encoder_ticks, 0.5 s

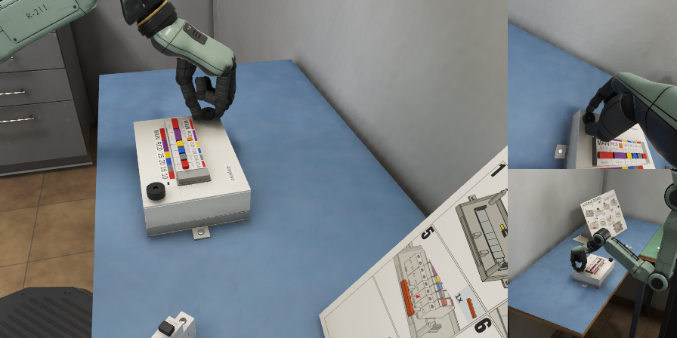R joints 52 -4 120 -9 -80 13, 350 -370 81, 0 0 -100, 39 -92 0, 8, tips 13 36 148, 27 73 150, 8 54 83, -13 51 74. Torso joints 741. Base. Camera -196 -732 451, 71 35 -61, 46 -89 3
2644,2003,3410,1948,1143,2199,8,13,36,148,27,73,150,8,54,83,-13,51,74,741,0,0,2048

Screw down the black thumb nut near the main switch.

2643,2003,3410,1947,1142,2200,15,19,30,149,21,79,150,8,54,83,-13,51,73,741,0,0,2048
